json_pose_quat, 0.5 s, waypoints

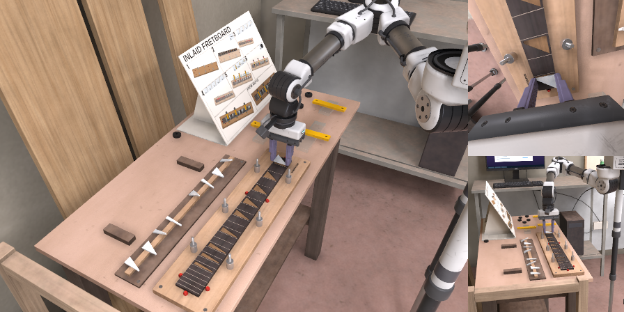R 590 89 41, 0 0 -100, 100 9 0, 35. Base. Camera 175 887 753, 46 -64 -62, -82 -57 -2
{"arm": {"position": [0.590, 0.089, 0.041], "rotation": [0.000, -0.674, -0.739, 0.003], "gripper": 0.035}, "base": [0.000, 0.000, 0.000]}

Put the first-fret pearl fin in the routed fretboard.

{"arm": {"position": [0.588, 0.088, 0.036], "gripper": 0.029}}
